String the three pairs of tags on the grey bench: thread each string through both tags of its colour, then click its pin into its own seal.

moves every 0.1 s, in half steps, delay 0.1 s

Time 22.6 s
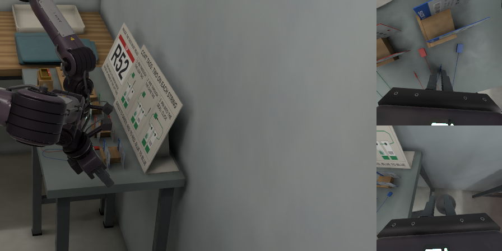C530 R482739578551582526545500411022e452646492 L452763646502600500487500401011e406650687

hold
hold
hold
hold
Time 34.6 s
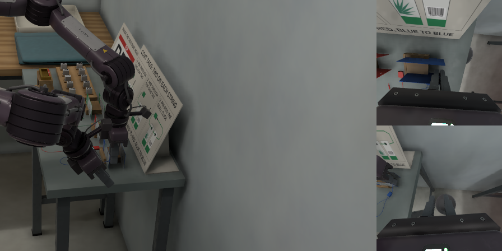C530 R482739578551582526545500411022e452646492 L480759631499600500530500405003e421657663

R483510521502500494500 L512496507
R478514528503502493500 L514496512
R477516530502502494500 L509496521
R477516532502500494500 L497496533e496494509
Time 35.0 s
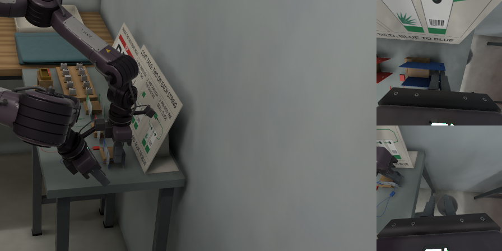C530 R478742583554579527545500410022e455650498 L484759633499600500530500405003e422657661

R477514532503500493500 L488496547e490490524
R475514531503502493500e507540526 L482494555e485492537
R475514531505502493500 L479494558e483494536
R475516529505500493500 L480496555e484494530
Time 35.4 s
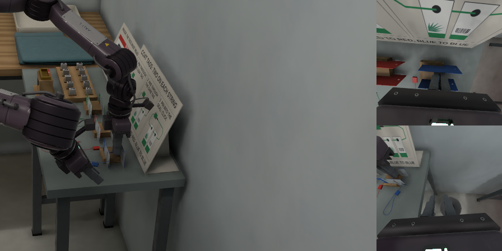C530 R473746590559576529544500410022e457657504 L481758645500600500530500405003e418655669

R477516530503500493500e503536529 L485498543
R477516530502500494500e498548521 L490498526
R475514529502500494500e500538528
R480510524502502494500 L501496486
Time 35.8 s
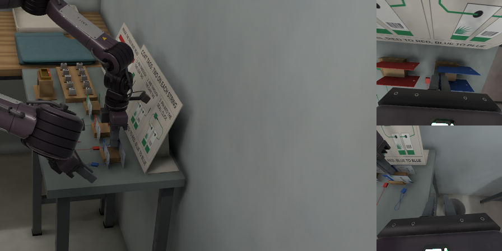C530 R468750597562572530544500410022e457665510 L479758651500600500530500405003e416654673

R484508517502502494500 L506498468
R492504510 L513498451
L517498442
L516500438
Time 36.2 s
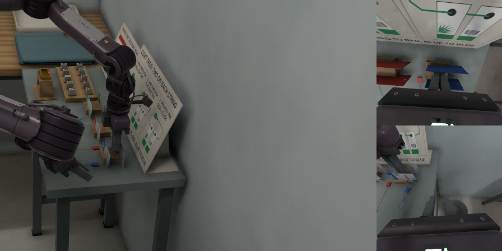C530 R466751600564571530543499410022e457668514 L481758643499600500530500405003e418655669

L516502439
L515502441
L515502446
L516504461
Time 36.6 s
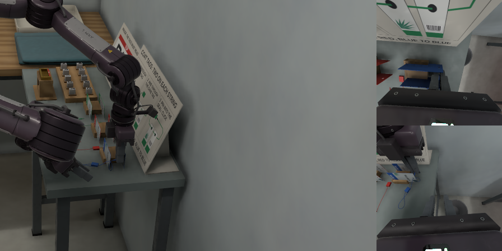C530 R466751599564571530543500410022e457668514 L486758629499600500530500405003e424658656

L520506478
L526510493
L526512504
L525514508
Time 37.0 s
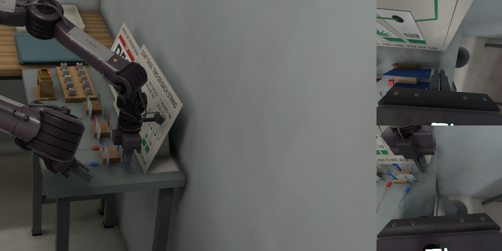C530 R467751599564571530543500410022e457668514 L492761626499600500530500405003e426662645

L520514508501500498500
L509512504e499522454
L499510502e500514474
L495508502
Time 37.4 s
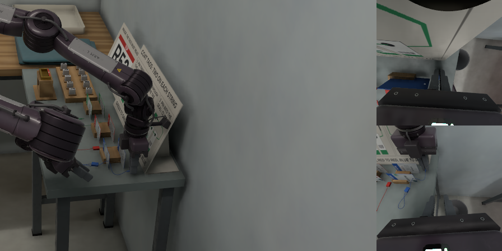C530 R467751599564571530543500410022e457667514 L495764627500600500530500405003e426666636

L495506502500500500514
L493502501500500500507
hold
hold
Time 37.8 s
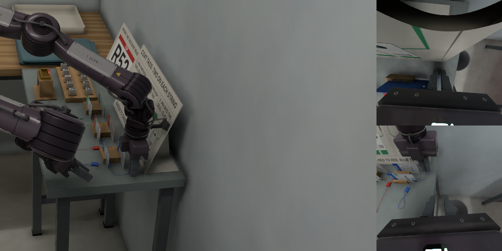C530 R467751599564571530543500410022e457667514 L496765627500600500530500405017e426667635

L493498501500500500497
hold
L492496499
L489494500
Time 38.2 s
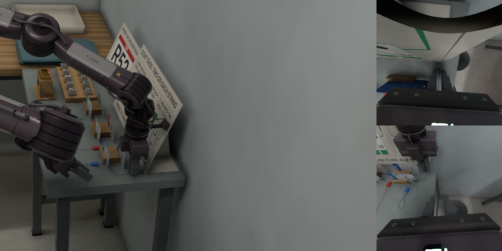C530 R467751599564571530543500410022e457667514 L496765627499600500530500405014e426667635

L485492500500500500497
L470494494
L461496491
L473496493
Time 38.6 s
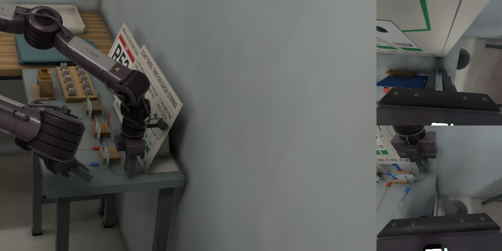C530 R467751599564571530543500410022e457667514 L491765626499600500530500405011e426664645

hold
hold
R498500499 L496498500
hold
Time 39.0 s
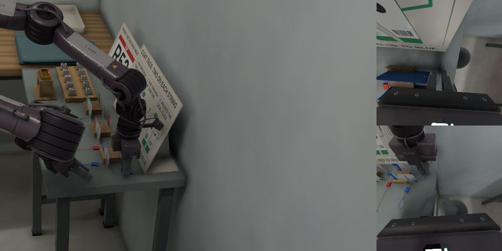C530 R467751599564571530543500410022e457667514 L490764625499600500530500405011e425663646

L496498500499500497503
L496498500
L495498502500500500500
L497496501500500500497
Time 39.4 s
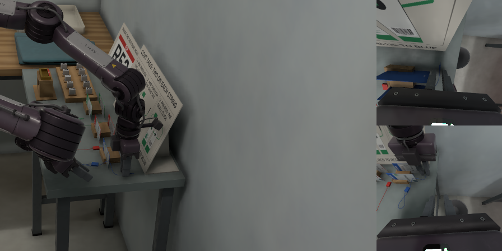C530 R466751599564571530543500410022e457667514 L490764625500600500530500405014e425663647

hold
hold
hold
L499502502
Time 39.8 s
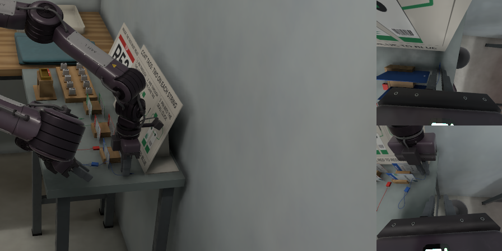C530 R466751599564571530543500410022e457667514 L490764625500600500530500405012e425663647

L501504503
L498506499
L496504499
L496502500500500500503
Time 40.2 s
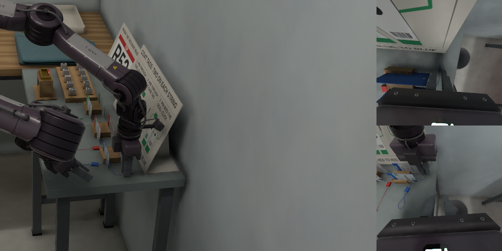C530 R466751599564571530543500410022e457667514 L491765625500600500530500405012e425664645

hold
hold
L496500500500500500497
hold
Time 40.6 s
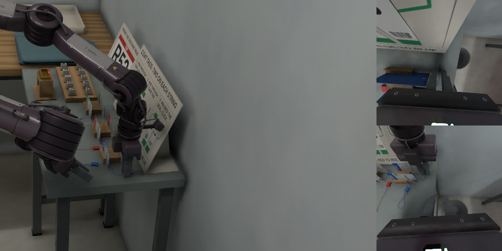C530 R466751599564571530543500410022e457667514 L491765625500600500530500405015e425664645

L496500500500500500497
L495500502500500500497
hold
hold
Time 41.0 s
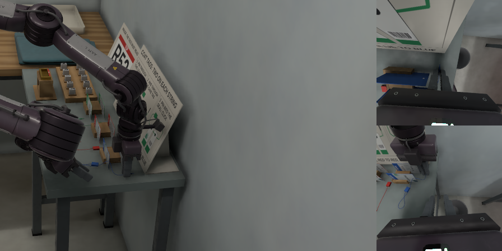C530 R466751599564571530543500410022e457667514 L491765625500600500530500405012e425664645

L496500500500500500497
L496502500500500500497
L496500500
L494492500500506500500
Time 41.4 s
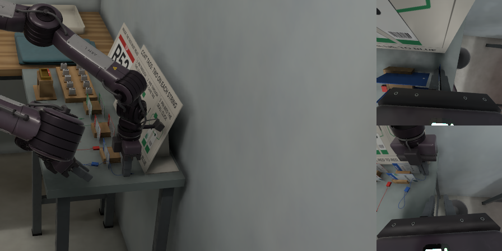C530 R466751599564571530543500410022e457667514 L491765625500600500530500405003e425664645

L492480499500512500500
L487470499500518500500
L479468498500524500500
L483480500500516500500
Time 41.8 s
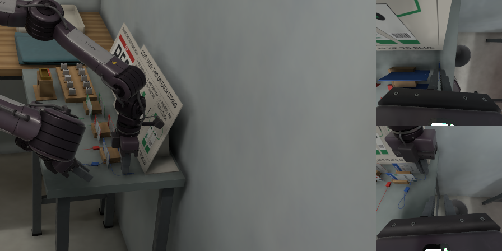C530 R466751599564571530543500410022e457667514 L488760625500600500517500401000e425660650

hold
hold
L503502499500486500510
L504506500500476500500
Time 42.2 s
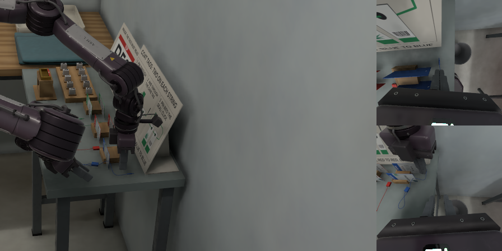C530 R467751599564571530543500410022e457667514 L488760625500600500519500402000e425660650

L504508500500482500500
L504508501
L502506501
hold
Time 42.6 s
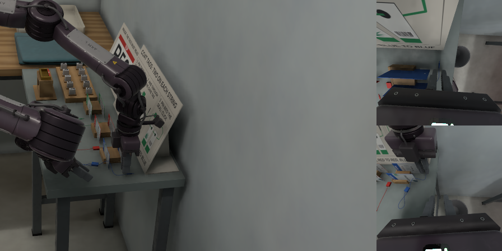C530 R466751599564571530543500410022e457667514 L490762625499600500527500404010e426662647

hold
hold
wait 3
L495510502499496497500
L496520505499492497500
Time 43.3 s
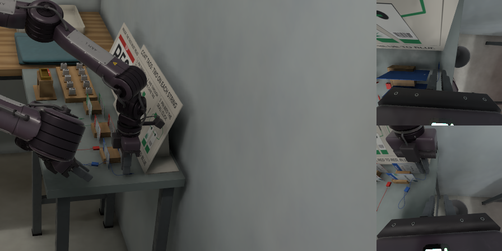C530 R466751599564571530543500410022e457667514 L490763625500600500528500404010e425663647

L497516503
L497506501
hold
hold
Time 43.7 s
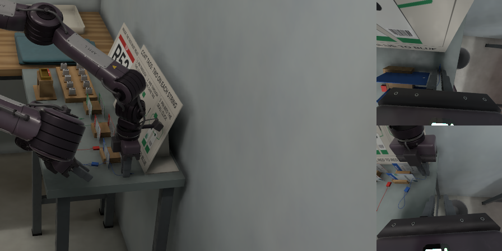C530 R466751599564571530543500410022e457667514 L490765625501600500530500405010e425664647

L496500500500500500497
hold
hold
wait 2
L496500500500500500497
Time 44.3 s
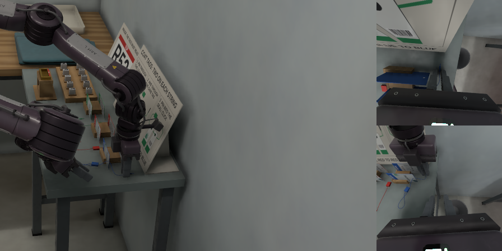C530 R466751599564571530543500410022e457667514 L490765625501600500530500405004e425664647

hold
hold
hold
L494492498500506500500
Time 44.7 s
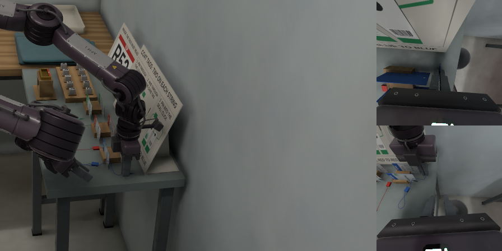C530 R466751599564571530543500410022e457667514 L490765625500600500530500405003e425664646

L493480497500512500507
L486470499500518500500
L479468498500524500500
L477476497500530500500
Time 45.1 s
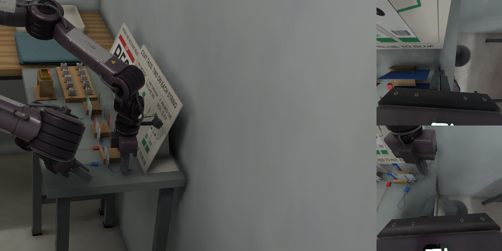C530 R466751599564571530543500410022e457667514 L488760625500600500517500401003e425660651

L478484500500530500500
L477492508500524500500
L477496514500514500500
L480498518500498500500
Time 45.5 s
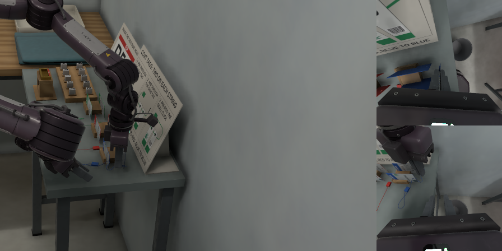C530 R466751599564571530543500410022e457667514 L483758626500600500499500400003e423657658

L483498521500482500500e493496519
L486500520498472499500
L490500515498468499500
L492500510500468500500
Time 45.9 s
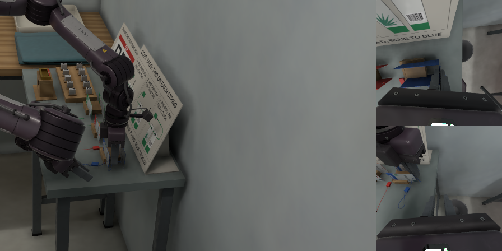C530 R466751599564571530543500410022e457667514 L481759630501600500517499402003e421657663

L493498506500472500500
L497498503500484500500
hold
hold
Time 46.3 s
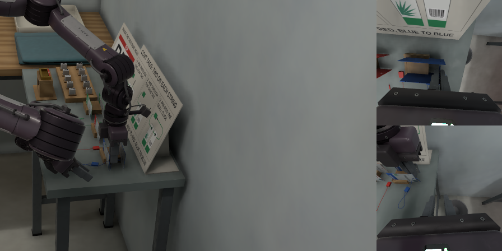C530 R466751599564571530543500410022e457667514 L481758631501600500530500405003e421658664

hold
hold
L500498500
L504498501
L506498502
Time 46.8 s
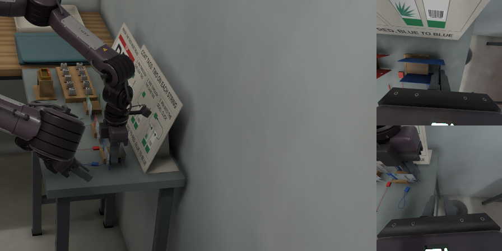C530 R466751599564571530543500410022e457667514 L481758631501600500530500405003e421658663

L509498504
L513498505
L513498505
L511498504500500500514
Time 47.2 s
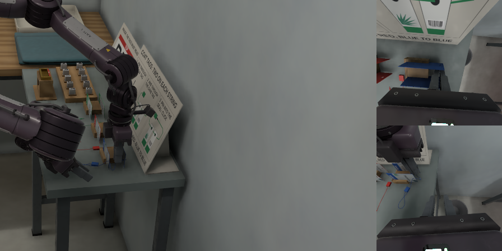C530 R466751599564571530543500410022e457667514 L484758632501600500530500405003e422658661

L506498502500500500508
L500498500
hold
hold
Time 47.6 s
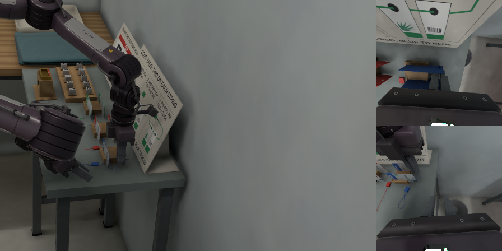C530 R466751599564571530543500410022e457667514 L485758632500600500530500405011e423659660

hold
hold
L496486500
R497498503 L494474500
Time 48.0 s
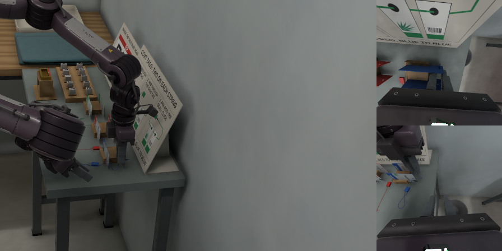C530 R466751599564571530543500410022e457667514 L485757632500600500530500405011e422658660

R491498522500506500500e490548509 L494464498
R485500542500514500500e471600523 L497464501
R480504556500520500500e451630543 L505468504
R477504568501524498500e433632559 L515476506
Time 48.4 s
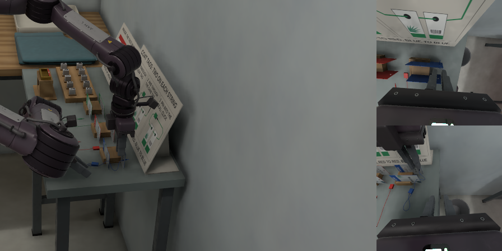C530 R464752608566571524534500406022e451686519 L486750632501600500530500405011e422654662

R476504570501526498500 L523488507
R474502569501526498500 L527500509
R474500569501524498500 L519518507
R477502568501524498500 L511532504
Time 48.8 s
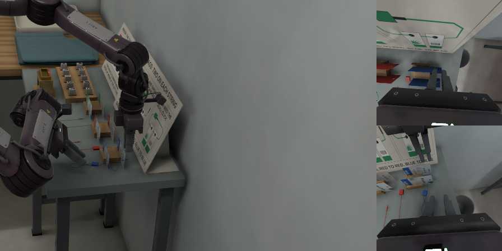C530 R460753621570571512518500402022e439703531 L491750634500600500530499405011e424654657

R485504563501520498500 L502542501
R497506551501516498500 L496544499
R512510529500510500500 L491528496
R522512509 L491508496
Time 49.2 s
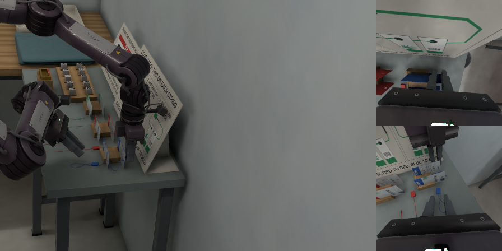C530 R459755634571571501502499400022e432705550 L491759634500600500530500405011e425661652

R517508500 L493498497
hold
hold
L498498499500500500497
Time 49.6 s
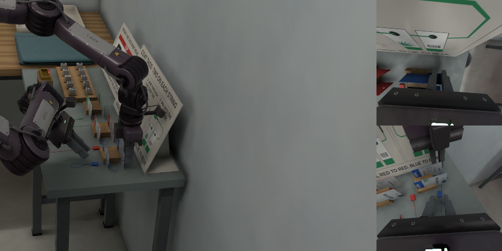C530 R461756634571571501502499400022e433703550 L491759634501600500530500405011e424661653

hold
hold
hold
L494498498500500500497
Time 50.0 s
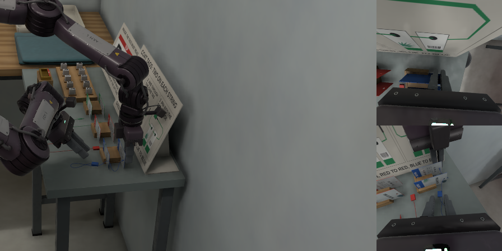C530 R461756634571571501503499400022e433703550 L491759634500600500530500405006e424661653

hold
hold
hold
hold
R499498497 L498498499500500500507
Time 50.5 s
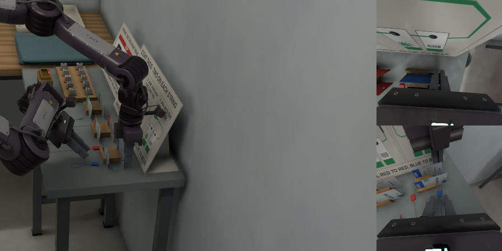C530 R461756634571571501503499400022e433703550 L491759634500600500530499405003e424661653

R498498495 L497498497
hold
hold
hold
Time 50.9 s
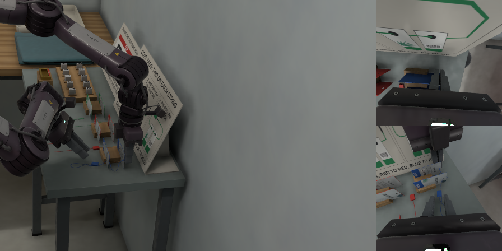C530 R461756634571571501503499400022e433704550 L491759634500600499530499405003e424661653

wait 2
L505496504
L512494507
L514492514
L509492521
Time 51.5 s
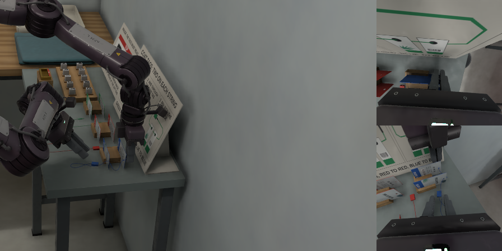C530 R461756634571571501503499400022e433704550 L493759635500600499530499405003e425661650

L499494534
L488496547e493490527
L480496556
L474496561
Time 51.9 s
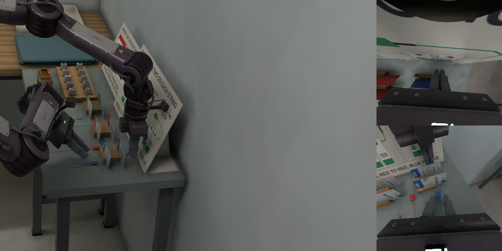C530 R461756634571571501503499400022e433704550 L493758644500600500530500405003e424659656

L474494559
L477492553500502500500
L482490540502512501500
L486490525502520501500
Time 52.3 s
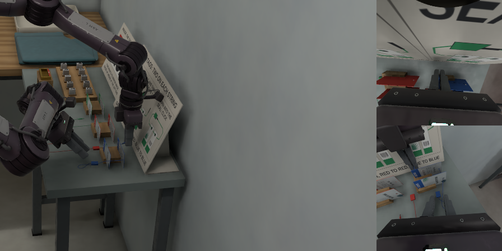C530 R461756634571571501503499400022e433704550 L488757657501600499528499404003e420657667

L491492512500514500500
hold
hold
hold
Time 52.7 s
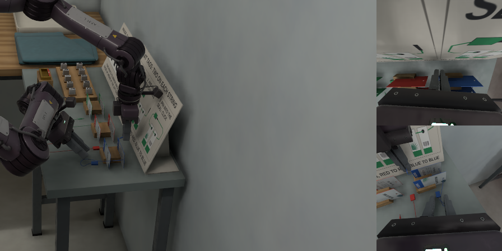C530 R461756634571571501503499400022e433704550 L487756659500600499520499402003e419656668

hold
hold
hold
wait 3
R506508500500492500497
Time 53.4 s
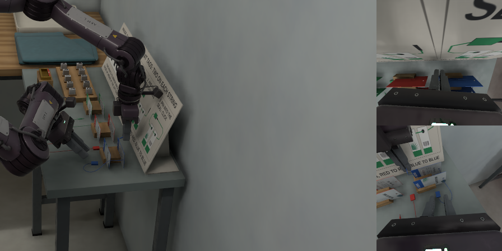C530 R461756634571571501503499400022e433704550 L487756659500600499520499402003e419656668

R516518502501486498500
R523522501501486498500
R523522503500486500500e531464504
R519518501e520472508
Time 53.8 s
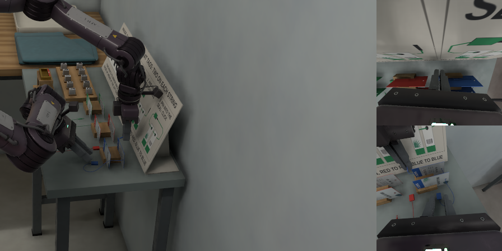C530 R465761635571570508512499401019e440697549 L487756659500600499520499402003e419656668

R515512500501498503500 L496498499500502500500
R506506500 L494496504501508498500
R501502498500500500481 L493494506501518498500
L495488496502542501500
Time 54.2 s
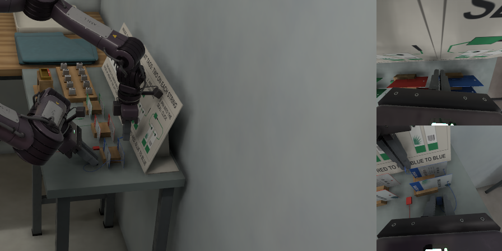C530 R468763635570571510514500401014e441695550 L487756660501600500516499401003e418655670

L499482482502564501500
L504478463500586500500e516468472
L509480452500602500500e520476465
L511484446503606499500e519492462
